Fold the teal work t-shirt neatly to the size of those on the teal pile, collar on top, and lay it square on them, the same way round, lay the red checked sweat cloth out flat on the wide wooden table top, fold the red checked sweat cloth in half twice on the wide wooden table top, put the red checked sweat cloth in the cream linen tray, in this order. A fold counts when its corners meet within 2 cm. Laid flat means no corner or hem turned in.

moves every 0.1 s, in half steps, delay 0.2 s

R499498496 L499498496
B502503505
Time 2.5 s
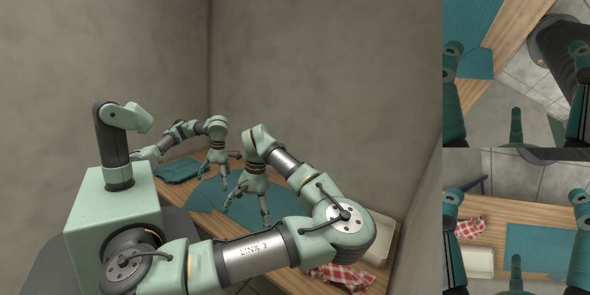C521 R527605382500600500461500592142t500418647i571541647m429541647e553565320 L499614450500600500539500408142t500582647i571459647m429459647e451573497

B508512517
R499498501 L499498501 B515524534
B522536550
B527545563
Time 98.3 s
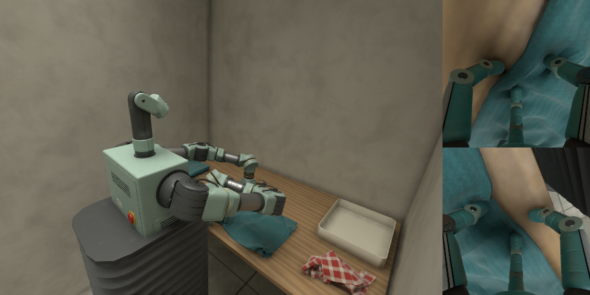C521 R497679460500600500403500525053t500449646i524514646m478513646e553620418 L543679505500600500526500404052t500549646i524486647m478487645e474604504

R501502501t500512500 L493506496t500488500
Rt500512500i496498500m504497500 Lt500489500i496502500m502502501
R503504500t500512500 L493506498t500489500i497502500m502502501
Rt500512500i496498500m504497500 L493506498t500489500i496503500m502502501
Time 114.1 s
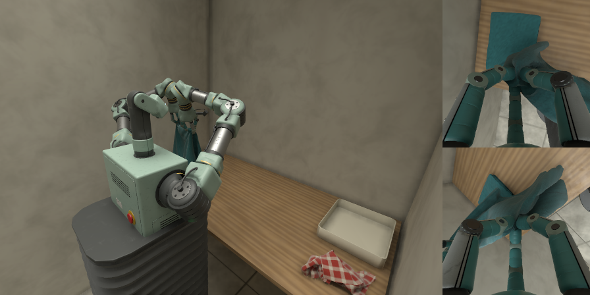C521 R465576510511589545442542430003t500489643i507504642m491504643e513539443 L439577562511589545599495487004t500512644i508497644m493494643e370554527

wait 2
R500496494
R500496492 L502496493
hold
R502496493
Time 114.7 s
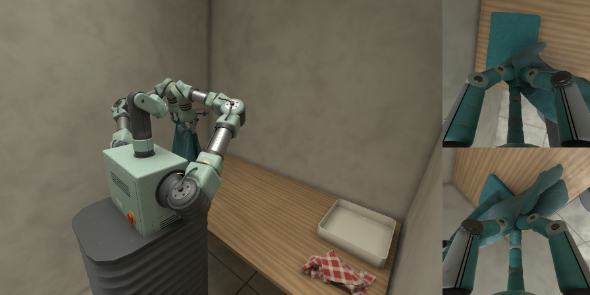C521 R465576510511589545442542430003t500489643i507504642m491504643e513539443 L439577562511589545599495487004t500512644i508497644m493494643e370554527

hold
L500496497
hold
L500496497
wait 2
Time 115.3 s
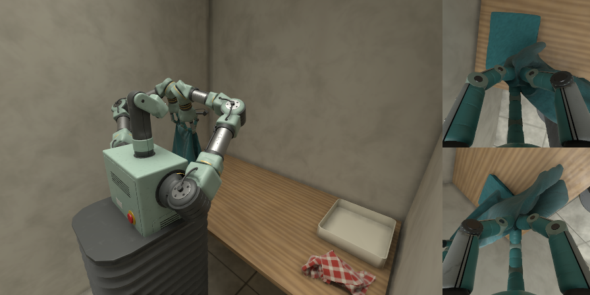C521 R465576510511589545442542430003t500489643i507504642m491504643e514539443 L439577562511589545599495487004t500512644i508497644m493494643e370554527

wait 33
B503504508
B507513524
B513523542
B516532557
B519537566
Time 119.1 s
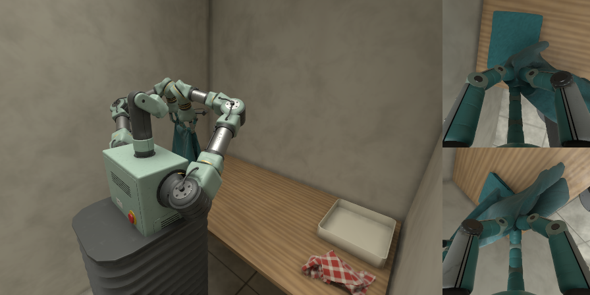C521 R462576511509588546444543429003t500489643i507504642m491504643e512539447 L435576562509588546599495490004t500512644i508497644m493494643e366554527

B520539570
Li472514477 B519537566
B516532557
B512523543
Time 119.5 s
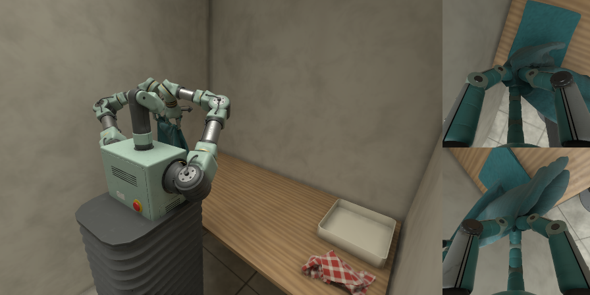C521 R437577532502589546457542420003t500489643i507504642m491504643e498539474 L401577577501589546600495507004t500512644i508497644m493493643e340554528

B508513525
hold
hold
hold
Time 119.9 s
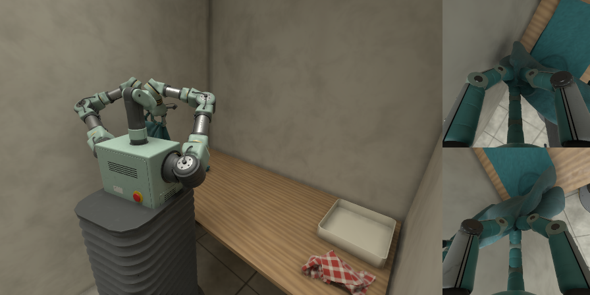C521 R416576541496589546468542415003t500489643i507504642m491503643e486539492 L375577582496589546598494520004t500512644i509497644m493493643e322553526

hold
hold
hold
hold
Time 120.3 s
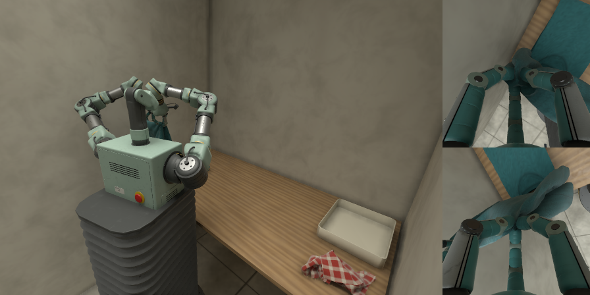C521 R418576540496589546468542415003t500489643i507504642m491503643e485539493 L377576581495589546598495520004t500512644i509497644m493493643e322553526

hold
hold
R502498495 L502496495 E507500
E529498
